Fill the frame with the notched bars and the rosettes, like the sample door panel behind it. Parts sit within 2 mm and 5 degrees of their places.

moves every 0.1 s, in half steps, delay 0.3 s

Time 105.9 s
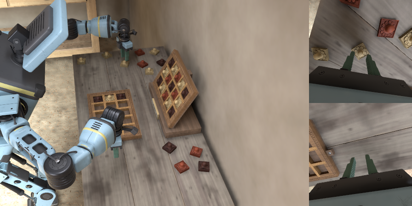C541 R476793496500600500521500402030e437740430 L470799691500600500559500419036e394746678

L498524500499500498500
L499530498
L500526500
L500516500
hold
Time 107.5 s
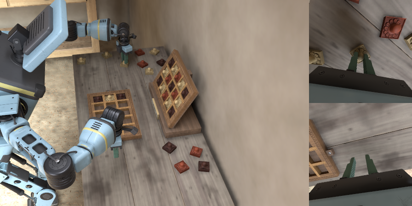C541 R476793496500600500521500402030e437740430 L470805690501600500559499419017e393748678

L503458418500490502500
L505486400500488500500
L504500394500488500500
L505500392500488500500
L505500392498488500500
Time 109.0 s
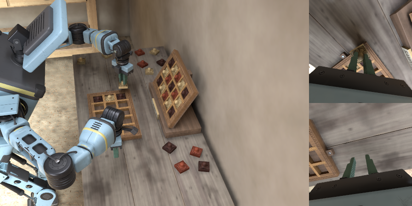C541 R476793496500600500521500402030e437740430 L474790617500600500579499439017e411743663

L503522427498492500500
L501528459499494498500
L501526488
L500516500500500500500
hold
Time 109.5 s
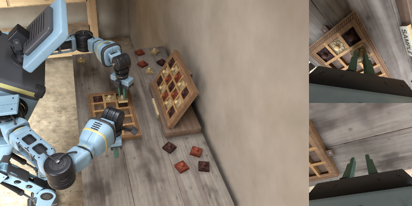C541 R476793495500600500521500402030e437740430 L475794592500600499585500447017e421745648

hold
hold
L500504500
L500510500
L500514500
L500514500
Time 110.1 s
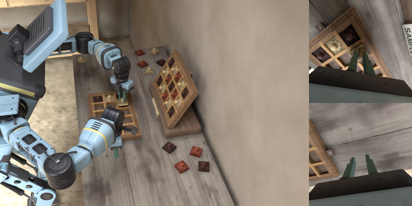C541 R476793496500600500521500402030e437740430 L475796592501600500585499448017e422747647

L500516500
L500518500
L500518500
L500518500
hold
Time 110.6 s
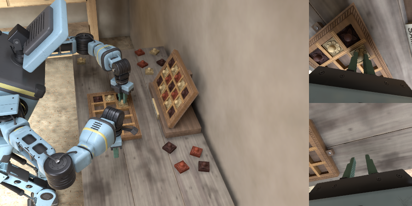C541 R476793496500600500521500402030e437740430 L476800592501600500585499448017e421749647

hold
L500504500500500500511
hold
hold
hold
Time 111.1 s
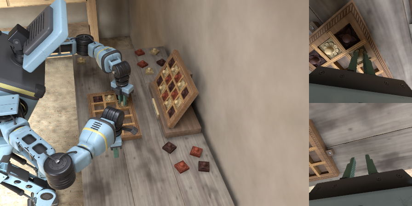C541 R476793496500600500521500402030e437740430 L476803592501600500585499448017e421750647

L500496500
L500482500
L499468506500500500508
L491468531500502500500
L482476559500504500500
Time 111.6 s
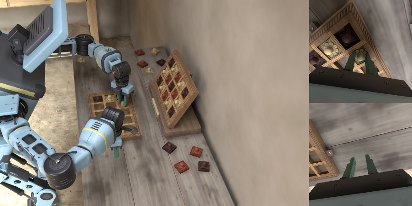C541 R476793496500600500521500402030e437740430 L476803592500600500585499448028e421751647

L477488581500506500500
L474496593500508500500
L473500596500508502500
L471500596500506502500
L471500596500506500500e440492562
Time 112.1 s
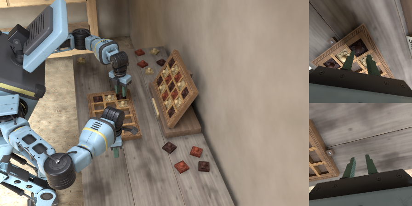C541 R476793496500600500521500402030e437740430 L471797606501600500583499445036e416747656

L471500598500506500500e442492554
L471500598500506502500e442496548
L473502596500506502500e440498544
L473502596502506500500e441496540
L473500596502508500500e442494536
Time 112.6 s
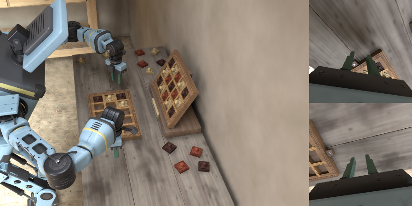C541 R476793496500600500521500402030e437740430 L463796633501600499580499439036e400746674

L471498596500508500500e443494532
L471500596500506500500e444494528
L473500596500506500500
L473500596500506500500
L473500596502506500500
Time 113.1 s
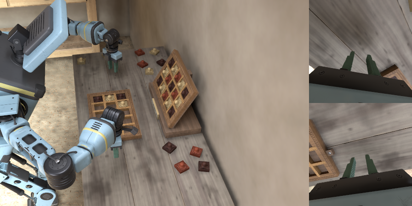C541 R476793496500600500521500402030e437740430 L455797660501600499575499434036e384745684

L473500596502506500500
L471500596500506500500
L471502598500506500500
L473502596502506500500
L474502593502508500500
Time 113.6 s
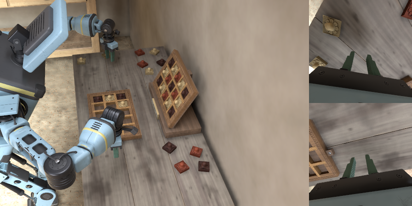C541 R476793496500600500521500402030e437740430 L448797687501600500571499430036e372744689

L478506577500506500500
L483512554500504500500
L492508527
L498502508
L502500500
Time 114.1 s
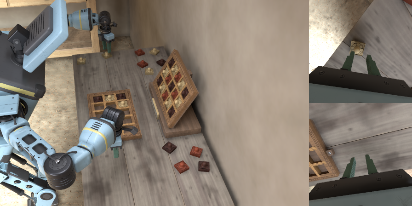C541 R476793496500600500521500402030e437740430 L441798711501600499567499426036e366744691

hold
L500502500
L500512500
L500524500
L500530500
L500528500
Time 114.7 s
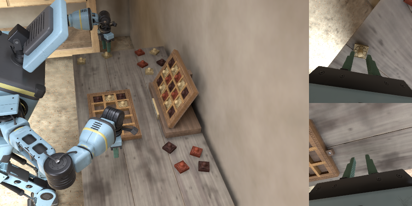C541 R476793496500600500521500402030e437740430 L440799713501600500566499425036e366745691

L500516498e500498500
L500504498
hold
L500500502500498500464
hold
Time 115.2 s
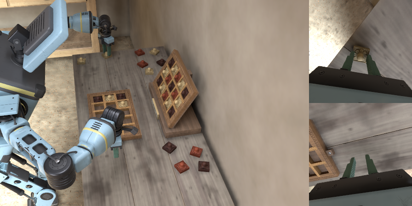C541 R476793496500600500521500402030e437740430 L440805713501600500566499425036e366746691

L500500500
hold
hold
hold
hold
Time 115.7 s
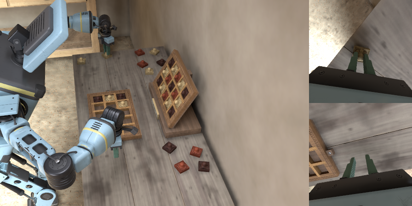C541 R476793496500600500521500402030e437740430 L440805713501600500567499426018e366746691

hold
L500476500
L501450494500502500500
L502434474500504500500
L502432449500506500500
L503456425500508500500
L503484406500510500500
L503500398500512500500
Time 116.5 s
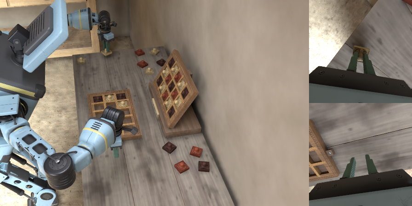C541 R476793496500600500521500402030e437740430 L440796710501600500566499425018e366743691

L504500396498512501500
L504500396498512501500e513498497
L504500396500512500500e522496495
L503500398500510500500e526496494
L503502398498510500500
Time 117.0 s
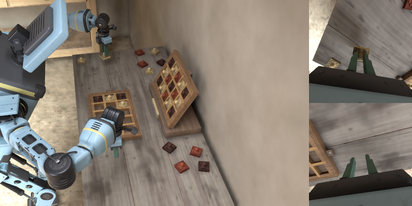C541 R476793496500600500521500402030e437740430 L441790685501600500558500419018e365743691

L503500398498512500500
L504500396498512501500
L506500397498512501500
L505500399500512500500
L503500398500512500500
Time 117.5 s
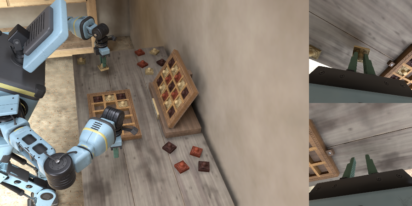C541 R476793496500600500521500402030e437740430 L442790657501600500549500413018e373742689

L503500398500510500500e561498469
L503500398500510500500
L503500398498512500500
L503500398498512500500
L505498399500512500500
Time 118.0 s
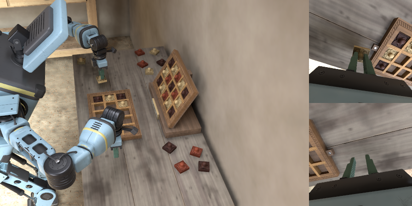C541 R476793496500600500521500402030e437740430 L444790628501600500539500408018e389743682

L505500399500512500500
L505502400498510500500e561498434
L502512412498510500500e552500436
L502522429500508500500
L501528461500504500500
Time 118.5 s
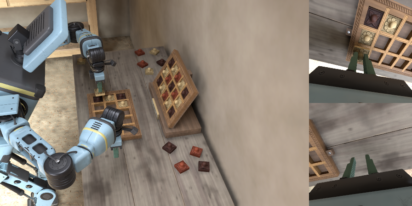C541 R476793496500600500521500402030e437740430 L445790600500600500529500404018e408744666

L501526488
L500516500
hold
hold
L501506502
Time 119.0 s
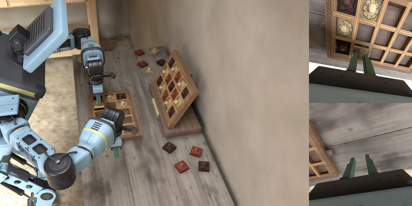C541 R476793496500600500521500402030e437740430 L446796584500600500524500403018e417747655

L503512503
L501514502
L500512500
L500516500
L500518500
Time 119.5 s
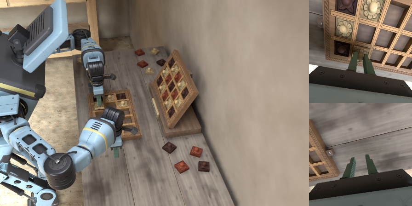C541 R476793496500600500521500402030e437740430 L446798585500600500524500403018e416748656

L500520500
L500518500
L500510500
hold
hold
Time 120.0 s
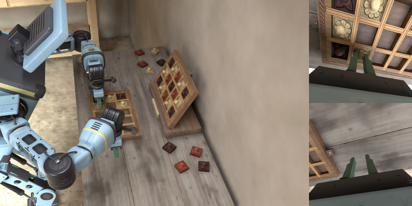C541 R476793496500600500521500402030e437740430 L446803585500600500524500403018e416750656

L500504500500502500511
hold
hold
hold
L500490500
L500474500
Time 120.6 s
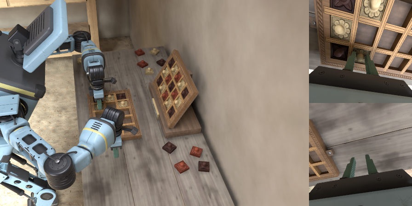C541 R476793496500600500521500402030e437740430 L446804585500600500523500403029e416751656

L494466517500498500507
L483472545
L473482572500496500500
L465490588500496500500
L464498594500496500500
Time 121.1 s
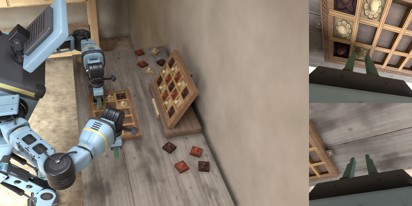C541 R476793495500600500521500402030e437740430 L445799586500600500523500403032e415749657

L463500596500496500500
L463500596500496502500e410492567
L461500596500496502500e406488560
L461502596500496500500e404486551
L464502594500496500500
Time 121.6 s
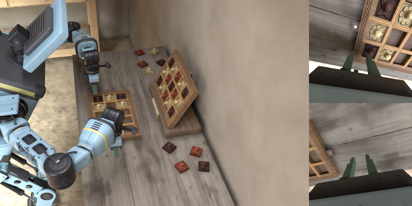C541 R476793496500600500521500402030e437740430 L436797610501600500527499404036e397747676

L464498594502496500500
L463500596502496500500
L463500596500496500500
L463500596500496500500
L463500596502496500500
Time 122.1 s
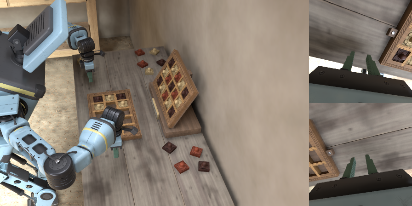C541 R476793496500600500521500402030e437740430 L426797636501600499530499405036e370744690

L463500596501496502500
L463500596500496502500
L464500594500496500500
L464502594500496500500
L465502597502496500500
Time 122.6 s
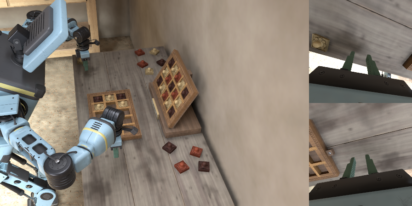C541 R476793496500600500521500402030e437740430 L415797663501600500534500406036e344742693

L467506587502496500500
L474510566500496500500
L484510541
L494506517
hold
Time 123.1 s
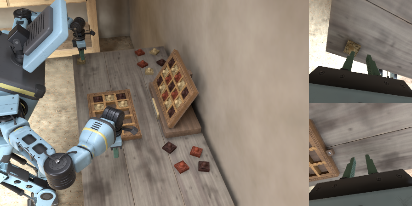C541 R476793496500600500521500402030e437740430 L405797689500600500537500407036e328739691

hold
hold
hold
L500512498
L499524498502500499500
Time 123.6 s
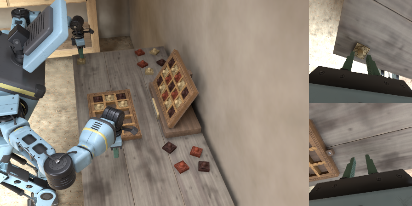C541 R476793496500600500521500402030e437740430 L403799694501600500538499408036e326738690

L498528500
L500526500
L500516500
L500506500
hold
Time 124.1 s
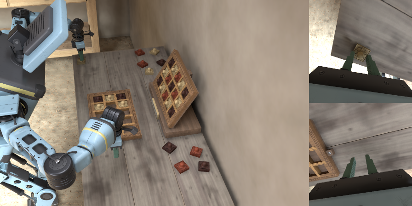C541 R476793496500600500521500402030e437740430 L403803694501600501538500408036e326738690

L500500500500500500464
hold
hold
hold
hold
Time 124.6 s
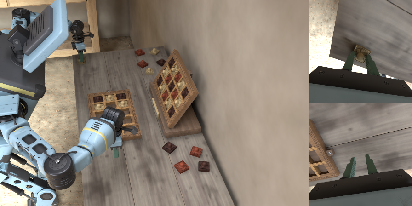C541 R476793496500600500521500402030e437740430 L403805694501600501538500408026e327738691

hold
L500472500
L501446494
L511432472500498500500
L519434445500498502500
L529460420500498502500
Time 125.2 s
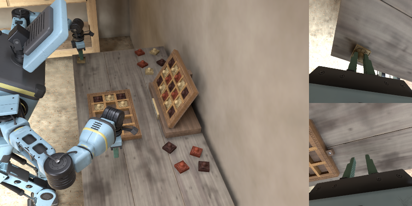C541 R476793496500600500521500402030e437740430 L403801694501600501538500408017e326738690

L534488405
L534500397
Re500500498 L536500398498498500500e568508508
L536500398e577506506
L536498398500498500500e586506502
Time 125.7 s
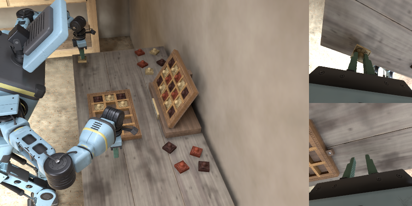C541 R476793496500600500521500402030e437740430 L410790675501600501540501408017e334739692

L534502399500498500500e592506495
L536500400498498500500
L536500398498498500500
L536500398500498500500
L536500400500496500500e607504463
